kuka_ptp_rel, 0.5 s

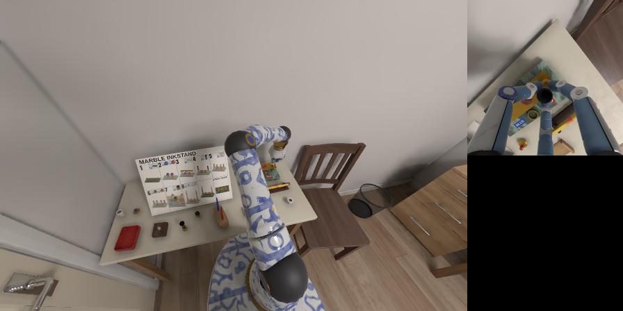R joints -12 60 -60 90 66 52 97, 586 -253 923, 22 -13 -97, -94 -29 -18, 11, tips 0 -14 146, 12 7 148, -10 8 146. Torso joints 571. Base. Camera 19 132 1598, 69 -16 -70, -23 -97 0

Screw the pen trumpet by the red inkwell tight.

PTP_REL {A1 2.37, A2 -1.54, A3 3.68, A4 -1.69, A5 -4.49, A6 -0.61, A7 -20.12}
GRIP(0.0)
SET_thumb({thumb_x 0.0, thumb_y -5.8, thumb_z 1.7})
SET_index({index_x 13.2, index_y 4.8, index_z 7.0})
SET_middle({middle_x -8.7, middle_y 10.3, middle_z 6.6})
